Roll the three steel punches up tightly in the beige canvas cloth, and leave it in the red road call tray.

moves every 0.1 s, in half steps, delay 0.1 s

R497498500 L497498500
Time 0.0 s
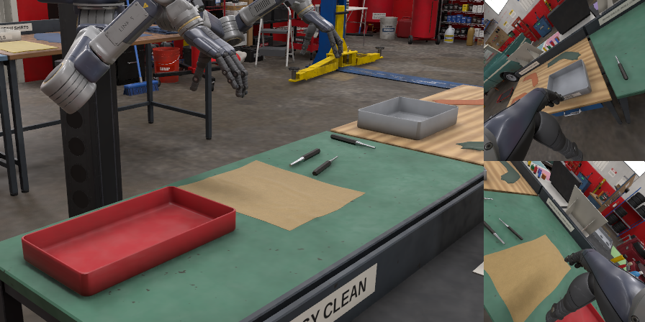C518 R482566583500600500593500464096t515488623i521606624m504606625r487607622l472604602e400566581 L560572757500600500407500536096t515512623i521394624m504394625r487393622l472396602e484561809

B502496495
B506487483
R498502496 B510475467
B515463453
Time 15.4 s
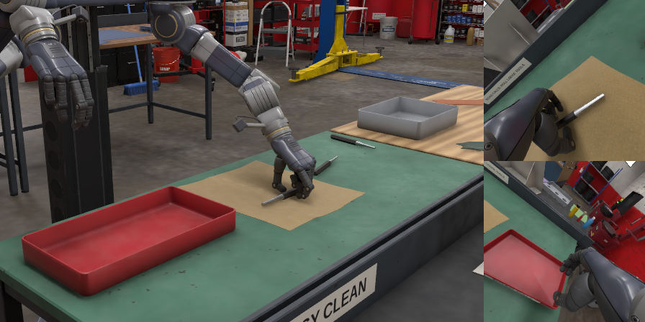C518 R419566515500600500572500430039t515519624i523574625m506574625r490540566l479539559e343566545 L524627574500600501429500570019t517477607i517430607m506456574r490461564l479461557e507585672

L505442514500496500500
L513432530500490500500e517476510
L524450555500480500500e513486530
L535478578500470500500e504504545
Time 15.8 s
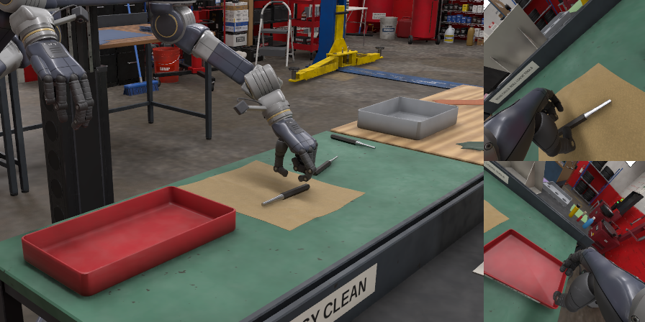C518 R419566515500600500572500430039t515519624i523574625m506574625r490540566l479539559e343566545 L526615577500600500426500568019t517477607i517430607m506456574r490460566l478461559e510581673

L539496591502464501500e495516554
L541498595502464501500e492516554
L541498595500464500500e490514554
L540500594500464500500e486514552
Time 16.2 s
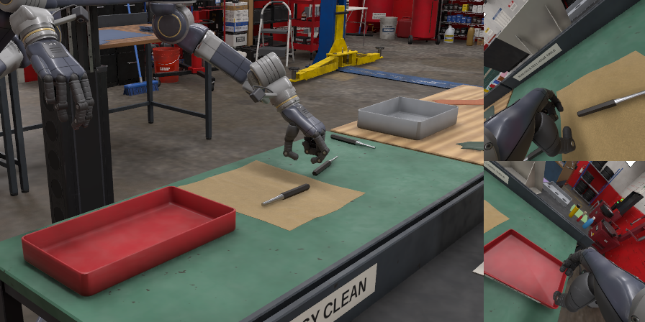C518 R419566515500600500572500430039t515519624i523574625m506574625r490540566l479539559e343566545 L534612595499600500412499548019t517477607i517430607m506456574r490460566l478461559e510584684

L540500594500464500500e486512546
L540500594502464501500e485510544
L543498594503464500500e485508541
L543498594501464498500e486506539
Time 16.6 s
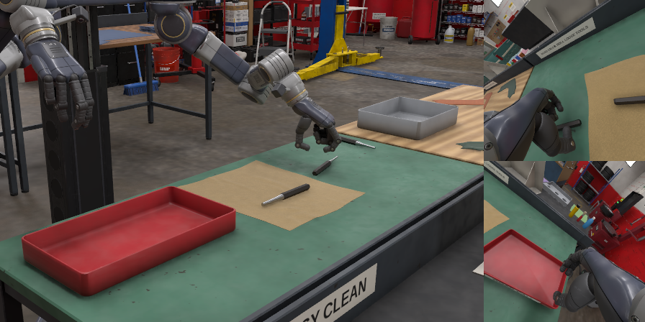C518 R419566515500600500572500430039t515519624i523574625m506574625r490540566l479539559e343566545 L544613615499600500402499522019t517477607i517430607m506456574r490460566l478461559e506587696

L541498595500464500500e484506538
L540498594502464501500e485504534
L541498593501464498500e487502530
L541500593501464498500e487500530
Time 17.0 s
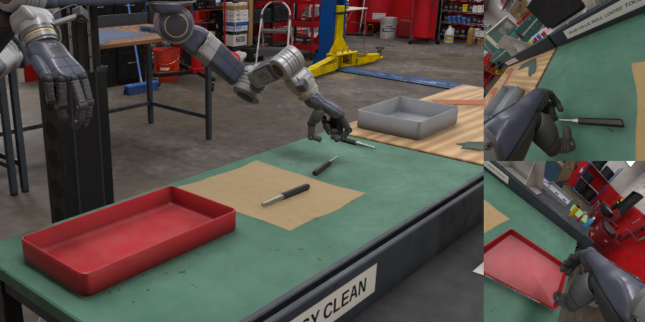C518 R419566515500600500572500430039t515519624i523574625m506574625r490540566l479539559e343566545 L553612635499600500400499495019t517477607i517430607m506456574r490460566l478461559e503588704

L540500594500464500500e488498526
L540498594500464500500e491496523
L540500594502464501500e495496521
L541498593503464500500e497494518
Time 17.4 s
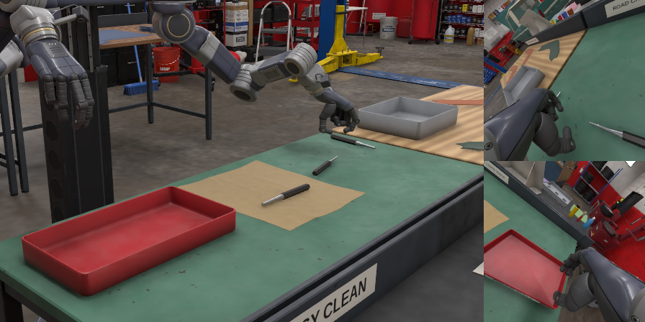C518 R419566515500600500572500430039t515519624i523574625m506574625r490540566l479539559e343566545 L563612655499600500405499468019t517477607i517430607m506456574r490460566l478461559e500588711

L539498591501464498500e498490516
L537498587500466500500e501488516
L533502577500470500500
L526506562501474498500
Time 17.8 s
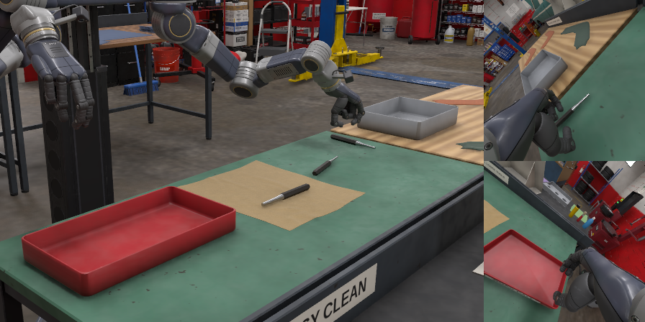C518 R420566515500600500572500430039t515519624i523574625m506574625r490540566l479539559e343566545 L572612675499600500417499444019t517477607i517430607m506456574r490460566l478461559e499586715

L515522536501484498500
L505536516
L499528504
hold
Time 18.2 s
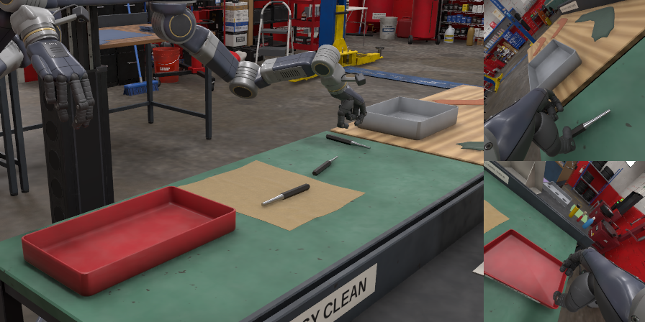C518 R420566515500600500572500430039t515519624i523574625m506574625r490540566l479539559e343566545 L576617684499600500425500434019t517477607i517430607m506456574r490460566l478461559e498587715

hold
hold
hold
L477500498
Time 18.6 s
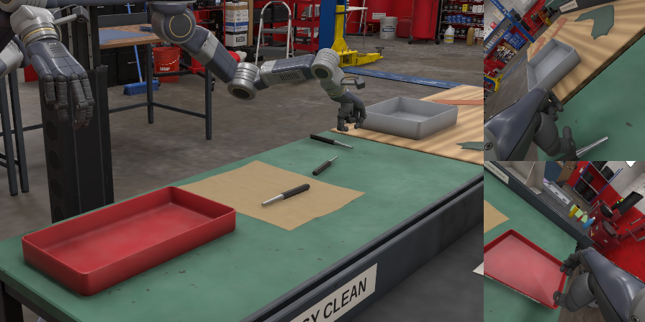C518 R420566515500600500572500430039t515519624i523574625m506574625r490540566l479539559e343566545 L576618684499600500425500434019t517477607i517430607m506456574r490460566l478461559e498588715

L455500497
L445498497e472518514
L447498498498500499500e472516514
L452500497
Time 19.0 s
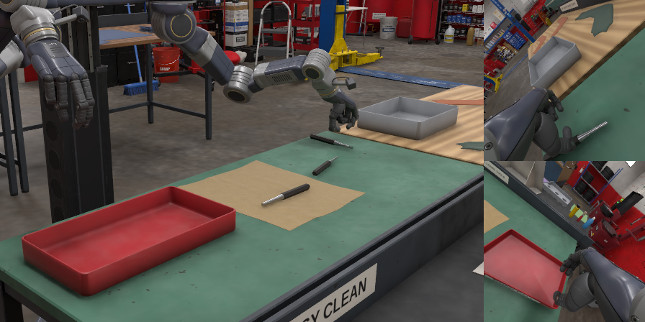C518 R420566515500600500572500430039t515519624i523574625m506574625r490540566l479539559e343566545 L569618683500600500425500434019t517477607i517430607m506456574r490460566l478461559e494591717

L461500499
L478498499
L492498501
hold
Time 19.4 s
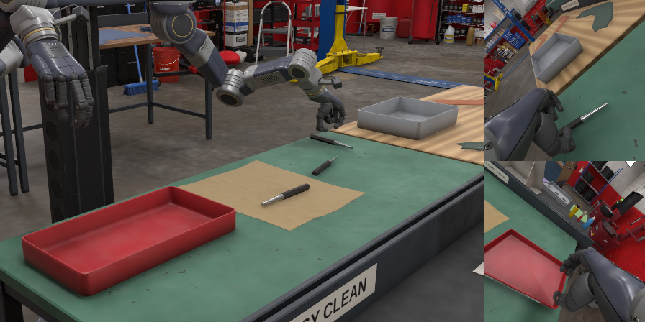C518 R419566515500600500572500430039t515519624i523574625m506574625r490540566l479539559e343566545 L561618683500600500425500434019t517477607i517430607m506456574r490460566l478461559e489594719

L499500502
L499502502
L496516502500504500500
L495530504500508500500
L496534502
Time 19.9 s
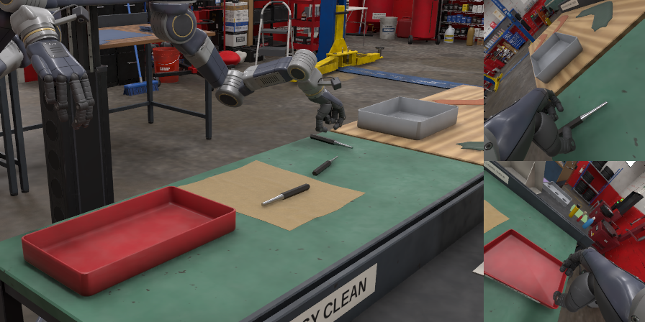C518 R420566515500600500572500430039t515519624i523574625m506574625r490540566l479539559e343566545 L560620683500600500424500435019t517477607i517430607m506456574r490460566l478461559e488595719

L496532502500502500500
L499526502
L500518500
L499508502
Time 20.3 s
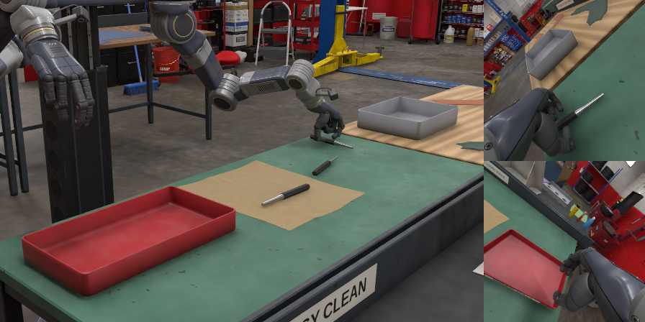C518 R419566515500600500572500430039t515519624i523574625m506574625r490540566l479539559e343566545 L560627683500600500422500437019t517477607i517430607m506456574r490460566l478461559e484598718

L499502502
hold
hold
Lt500495500i500505501
hold
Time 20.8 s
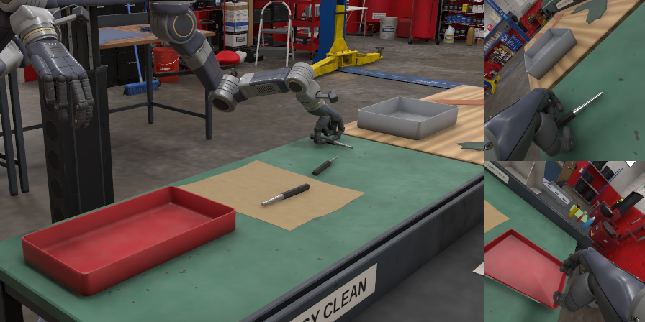C518 R419566515500600500572500430039t515519624i523574625m506574625r490540566l479539559e343566545 L560628683500600500422500437019t517477607i517430607m506456574r490460566l478461559e483598718

Li501505500
Li501505500
Lt501498500i501505500
Li500505500
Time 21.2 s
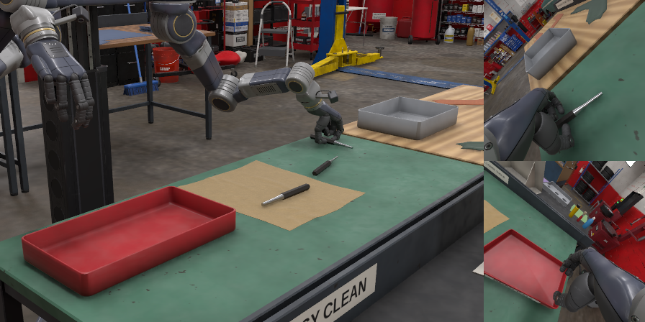C518 R419566515500600500572500430039t515519624i523574625m506574625r490540566l479539559e343566545 L560628683500600500422500437010t517472607i518437608m506456574r490460566l478461559e484598718

Lt500502500i500505500
Li501505500
Li501505500
Li501505500
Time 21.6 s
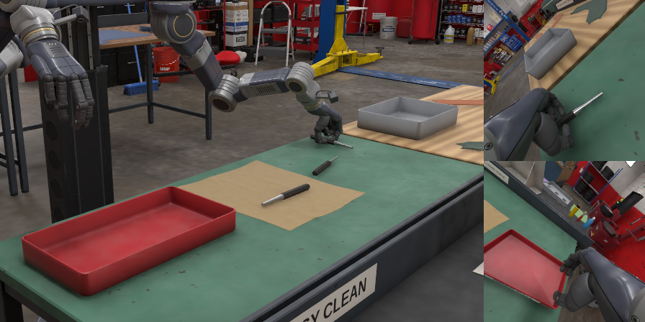C518 R419566515500600500572500430039t515519624i523574625m506574625r490540566l479539559e343566545 L560628683500600500422500437009t517473607i519443608m507456574r490460566l478461559e484598718

Lt500498499i500501499
Lt500495498i500502498m500500499r500500499l501500499
Lt501492497i501505496m500500497r500500497l501500497
Lt501493497i501507496
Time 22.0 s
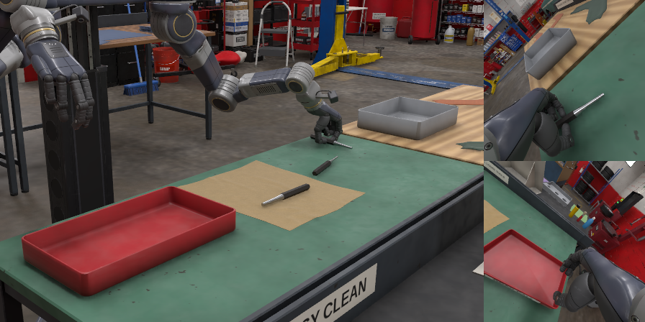C518 R420566515500600500572500430039t515519624i523574625m506574625r490540566l479539559e343566545 L560628683500600500422500437006t517471606i519444608m507456573r490460565l479461558e484598718

Lt500494498i501509496m500500497r500500497l501500497
Lm500500497r500500497
Lm500500497r500500497l500500498
Lm500500497r500500497l500500498
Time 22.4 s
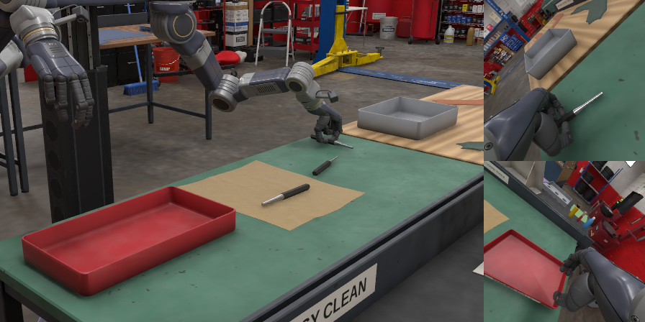C518 R419566515500600500572500430039t515519624i523574625m506574625r490540566l479539559e343566545 L560628683500600500422500437003t518468607i518443609m507456569r490460561l479461555e484598718

hold
L499492502m500500497r500499497l500499498e506492505
L499476502e512488507
L497454498t500496497m500500497e521482505
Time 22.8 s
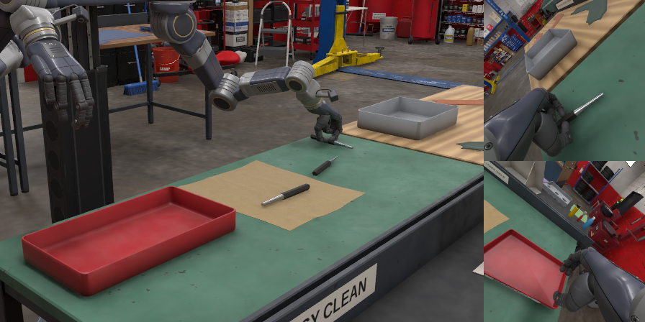C518 R420566515500600500572500430039t515519624i523574625m506574625r490540566l479539559e343566545 L560627683500600500422500437003t518468607i518444609m507456566r491459558l479460552e484598719

L493430490m500499498r499499499l500499499e533476502
L487430470500510500500
L478454446500524500500
L471480429500532500500i502509494m500500499r500499499l500499499
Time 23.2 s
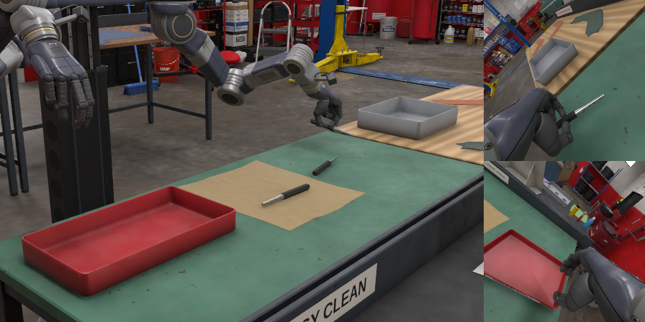C518 R420566515500600500572500430039t515519624i523574625m506574625r490540566l479539559e343566545 L558614678500600500419500441003t518468607i518444609m507455563r490459557l478459551e490594719

L466494418500536500500e512500484
L465498412500538500500e513498482
L465498412500536500500e517498477
L464498414500536500500e519500474
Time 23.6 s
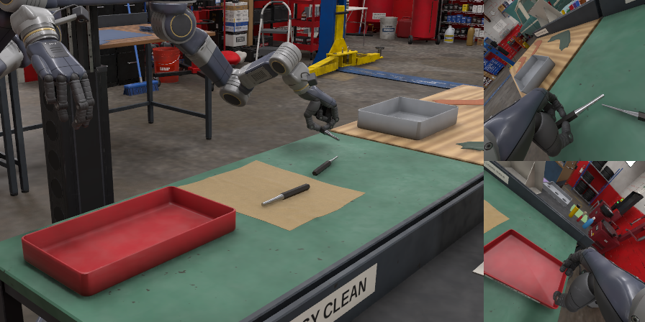C518 R420566515500600500572500430039t515519624i523574625m506574625r490540566l479539559e343566545 L551613660500600501406500465003t518468607i518444609m507455563r490458556l478458551e492593716

L463498413499536502500e520498473
L465498412497536500500e523496469
L465498412498536499500e522494467
L464498414500536500500e525494463
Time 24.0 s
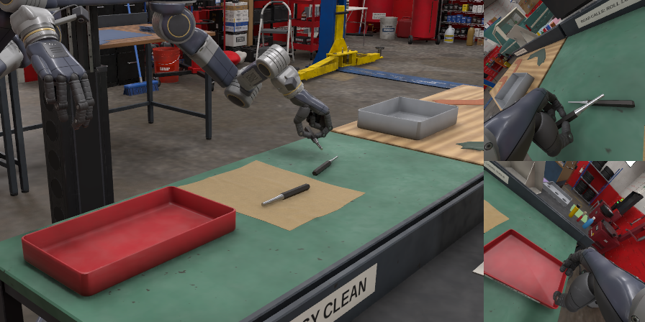C518 R419566515500600500572500430039t515519624i523574625m506574625r490540566l479539559e343566545 L543613641500600500400500492003t518468607i518444609m507455563r490458556l478458551e496593710

L464498414500536500500e524490461
L464498414497536500500e524490461
L464498414497536500500e524488458
L466498415500536500500e524488453
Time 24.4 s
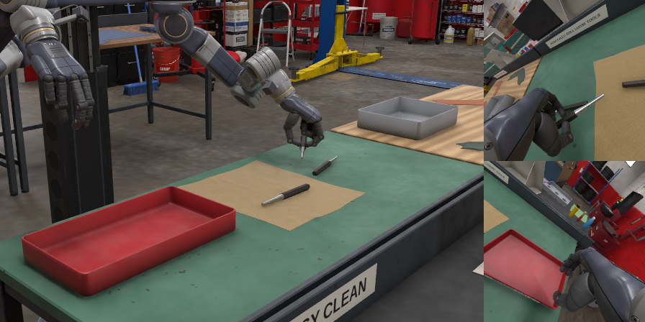C518 R419566515500600500572500430039t515519624i523574625m506574625r490540566l479539559e343566545 L535613622500600500402500519003t518468607i518444609m507455563r490458556l478458551e502591701

L465498412500536500500e522486449
L465498412498536499500e520484450
L464498414497536500500e518484449
L465498417499536502500e516484447
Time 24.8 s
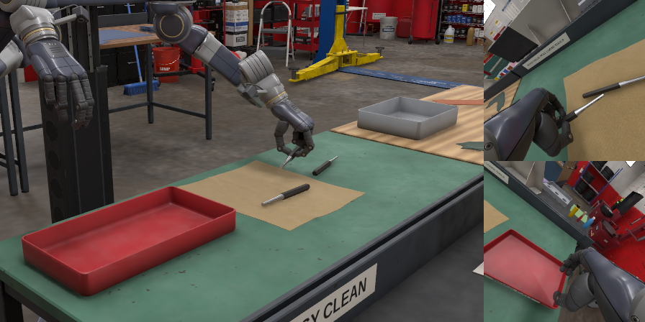C518 R419566515500600500572500430039t515519624i523574625m506574625r490540566l479539559e343566545 L527613602500600501411500545003t518468607i518444609m507455563r490458556l478458551e506588690

L467496416500534500500t498496496r500499500e513482445
L470502423498532499500e508484452
L474514438497528500500e503492465
L481528461497518500500
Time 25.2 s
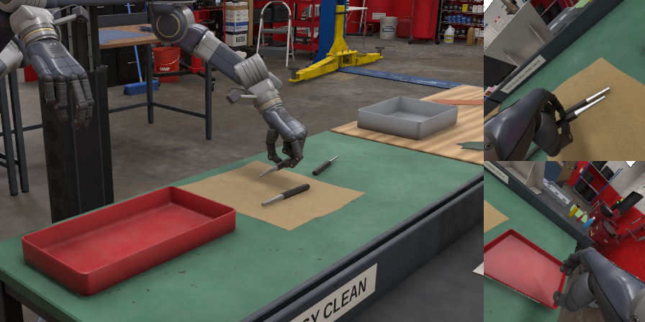C518 R419566515500600500572500430039t515519624i523574625m506574625r490540566l479539559e343566545 L520614585500600501425500566003t517467607i518444609m507455563r490457556l478458550e509584679

L491542481498508499500
L498546496
L500540503
L500524503
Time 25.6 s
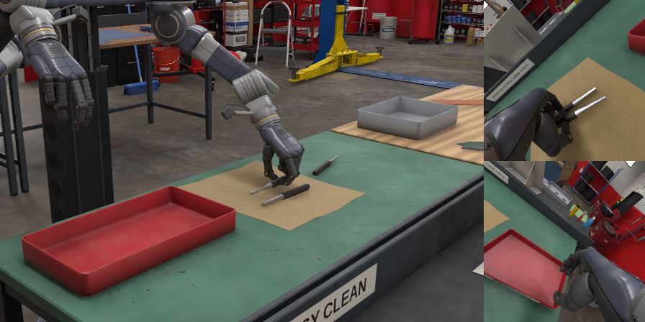C518 R419566515500600500572500430039t515519624i523574625m506574625r490540566l479539559e343566545 L518623580500600500429500570003t517467607i518444609m507455563r490457556l478458550e507586676

L499510504
hold
hold
hold
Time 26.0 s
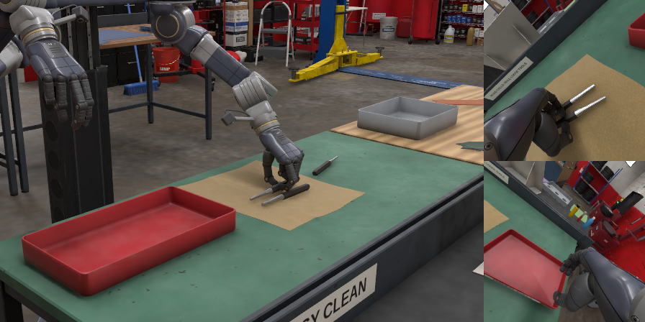C518 R419566515500600500572500430039t515519624i523574625m506574625r490540566l479539559e343566545 L518625580500600500429500570003t517467607i518444609m507455563r490457556l478458550e506588677

Lt500498499i501505497
Lt500499500i500501500
Lt500502500i500499500
Lt500503500i500497500
Lt500504499i500496499
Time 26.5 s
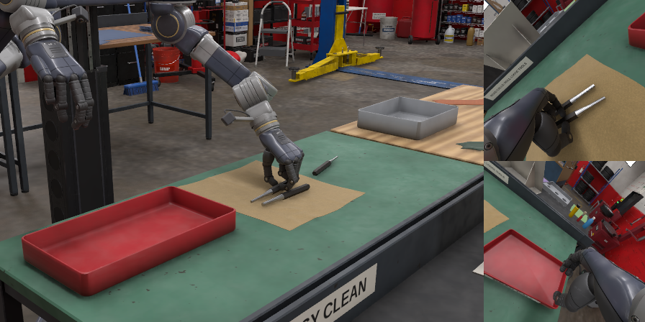C518 R419566515500600500572500430039t515519624i523574625m506574625r490540566l479539559e343566545 L518625580500600500429500570004t517468608i518443609m507455563r490457556l478458550e506588677

Lt500507501i499490499m500501503r500501502l500501501
Lt499508500i498488499m500501506r500500504l501502505
Lt500504499i499492499m500500507r500501504l500501504
Li499496500m500500506r500503504l501501506
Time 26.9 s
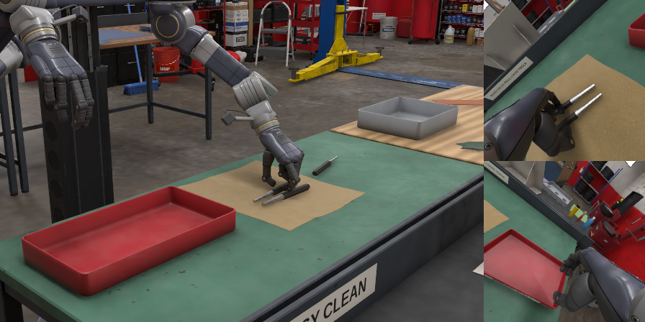C518 R419566515500600500572500430039t515519624i523574625m506574625r490540566l479539559e343566545 L518625580500600500429500570016t517476608i517433608m507456566r490458558l478459552e506588677

Li500498500m500500505r500502504
Lm499500504r500501505l501501503
L499498502
L499488502m500500501l500500501
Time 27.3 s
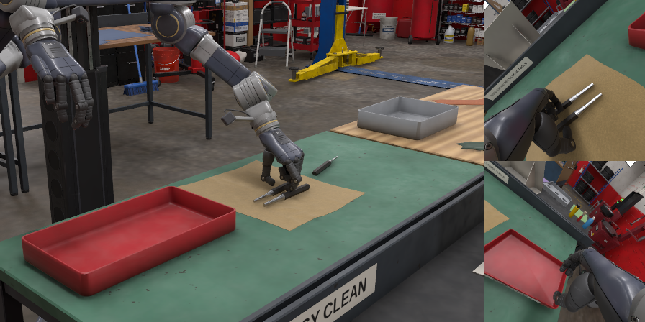C518 R419566515500600500572500430039t515519624i523574625m506574625r490540566l479539559e343566545 L518625580500600500429500570019t517477606i517429608m506456573r490460564l479460558e506588677

L499470502l500500501
L506452509500498500500e517476497
L515442524500496500500i500501500e520472510
L530450547500494500500
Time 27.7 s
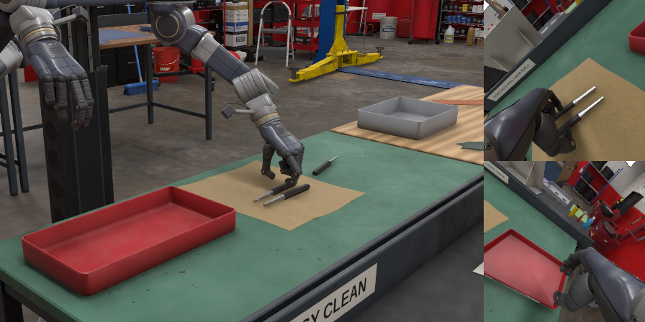C518 R419566515500600500572500430039t515519624i523574625m506574625r490540566l479539559e343566545 L518619581500600500428500570019t517477606i517429608m506456574r490460566l479461559e508586677

L545474571500490500500
L555492583500486500500
L557498587500486503500e492508568
L556498586502488501500e490504567
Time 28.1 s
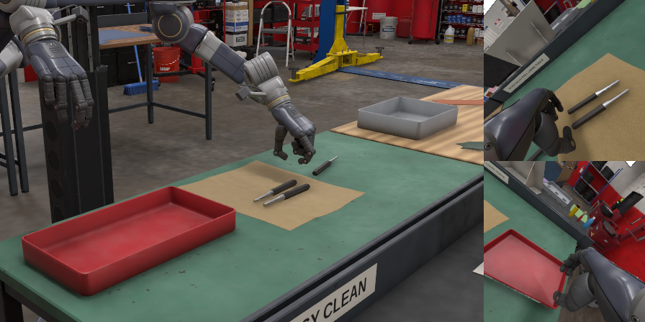C518 R419566515500600500572500430039t515519624i523574625m506574625r490540566l479539559e343566546 L528612594500600500423500564019t517477606i517430608m506456574r490460566l479461559e508585687

L556498586500488500500e485504564
L553500584500486500500e482506559
L551498580500488500500e482504551
L546502572500490500500e482502541
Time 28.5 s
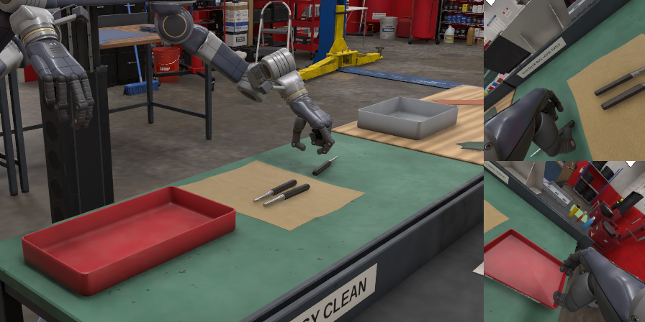C518 R419566515500600500572500430039t515519624i523574625m506574625r490540566l479539559e343566545 L540612612500600500417500556019t517477606i517430608m506456574r490460566l479461559e505586701

L539508561500490500500e482504534
L526518542501492498500
L512530521
L502530507
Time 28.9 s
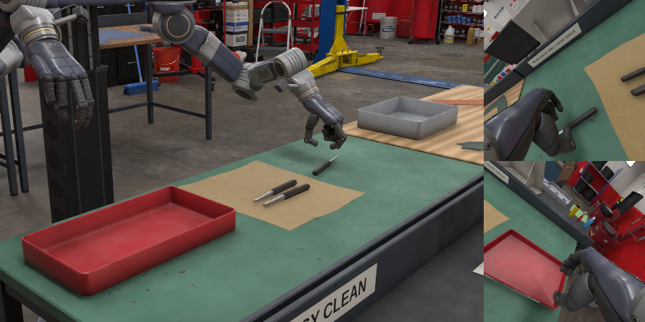C518 R419566515500600500572500430039t515519624i523574625m506574625r490540566l479539559e343566545 L549614625500600500414500551019t517477606i517430608m506456574r490460566l479461559e501588709

L500516503500500500500
hold
hold
hold
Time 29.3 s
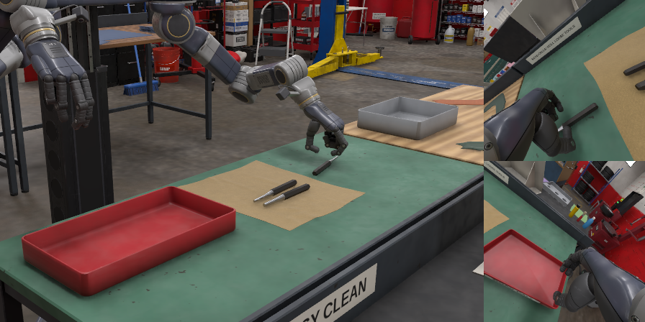C518 R419566515500600500572500430039t515519624i523574625m506574625r490540566l479539559e343566545 L550619626500600500414500550019t517477606i517430608m506456574r490460566l479461559e499590710

L499522494
L500542493500502500500
L501544496
L500532500
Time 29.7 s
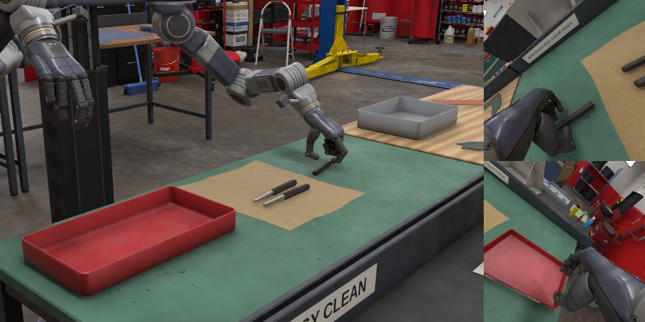C518 R419566515500600500572500430039t515519624i523574625m506574625r490540566l479539559e343566545 L550624624500600500414500551019t517477606i517430608m506456574r490460566l479461559e498591709

L499518502
hold
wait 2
Lt500495500i500505500
hold
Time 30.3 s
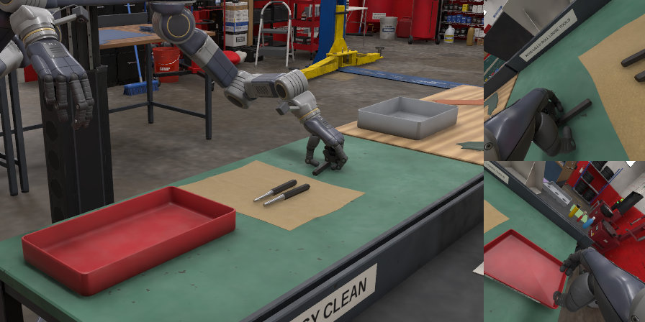C518 R419566515500600500572500430039t515519624i523574625m506574625r490540566l479539559e343566545 L550628624500600500414500551019t517477606i517430608m506456574r490460566l479461559e496593709

Li500505500
Lt500498500i500505500
Li500505500
Lt500498500i500505500
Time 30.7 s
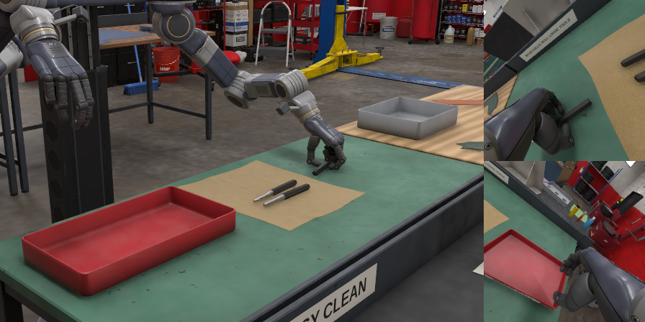C518 R419566515500600500572500430039t515519624i523574625m506574625r490540566l479539559e343566545 L550628624500600500414500551011t517472606i518436608m506456574r490460566l479461559e496593709

Lt500497500i500505500
Lt500496500i500505500
Lt500496500i500501500
Lt501499499i501502499
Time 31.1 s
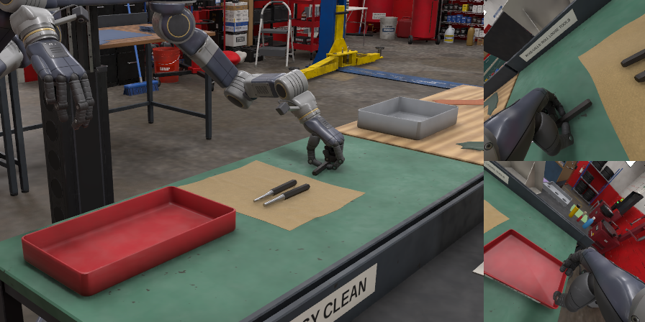C518 R419566515500600500572500430039t515519624i523574625m506574625r490540566l479539559e343566545 L550628624500600500414500551005t517469607i518441609m506456574r490460566l479461559e496593709

Lt501497498i501505497m500500498r500500498l500500498
Lt501494496i502508495m500500497r500500497
Lm500500497r500500497l501500497
Lt500493497i501509496m500500497r500500497
Lt500496499i500507498m500500497r500500497l501499498
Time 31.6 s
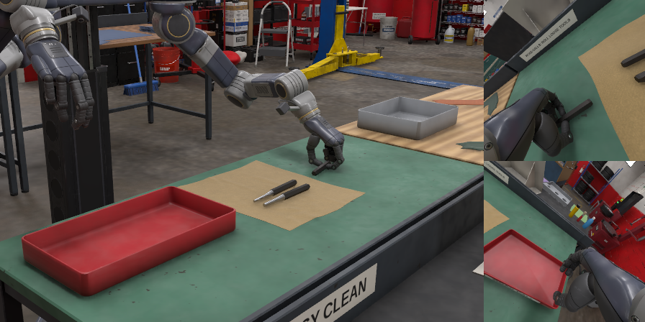C518 R419566515500600500572500430039t515519624i523574625m506574625r490540566l479539559e343566545 L550628624500600500414500551003t518467605i519442607m506456571r490460563l479461557e496593709

Lm500500497r500500497l500500498
Li501507497m500500497r500500497l500500498
L499496502
L499482502t500495497m500500497r500499498l500499498e512488504
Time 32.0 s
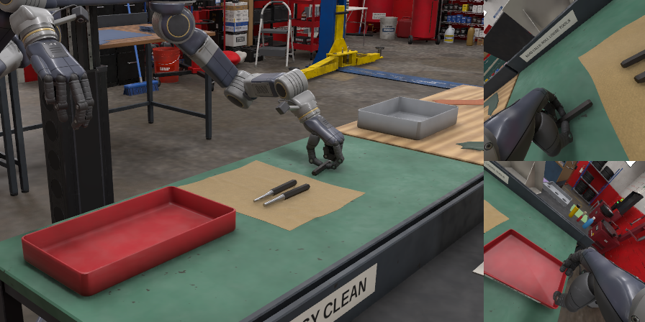C518 R419566515500600500572500430039t515519624i523574625m506574625r490540566l479539559e343566545 L550627624500600500414500551003t518467606i518442608m507456567r490460559l479460554e496593709

L498458499
L497434498t501494497i502508496m500499498
L484432478500504500500i502508495r499499499l500499499
L467450451500508500500
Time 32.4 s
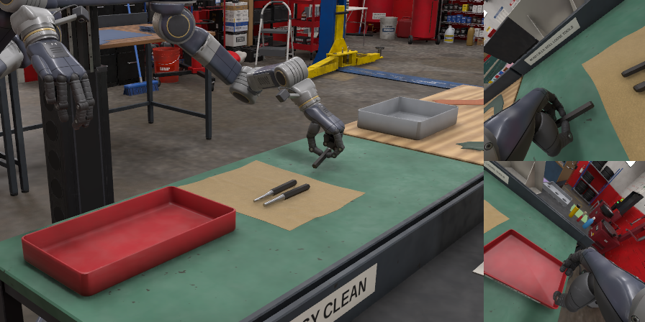C518 R420566515500600500572500430039t515519624i523574625m506574625r490540566l479539559e343566545 L549618623500600500414500551003t518467606i519443609m507456564r490459558l479459552e500590709

L453472426500510500500e533482452
L449486418500510500500t500494496m500500499r500499499l500500499e529484444
L446496415500512500500e522490439
L446498415498512499500e519492434
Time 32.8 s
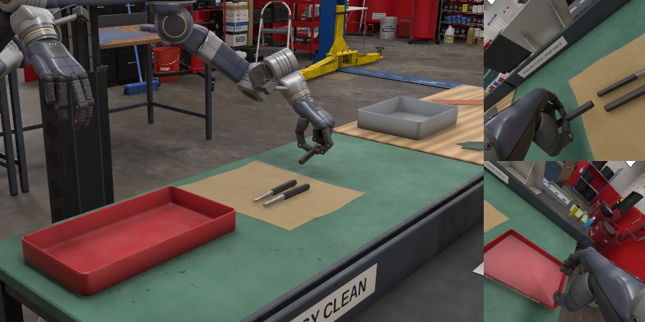C518 R420566515500600500572500430039t515519624i523574625m506574625r490540566l479539559e343566545 L539612607500600500418500558003t518467606i519443608m507455563r490458557l478459551e506586699

L445498417498512499500e516490432
L446498418499510502500e512488430
L446498418499510502500e509488427
L449498420500510500500e505486426
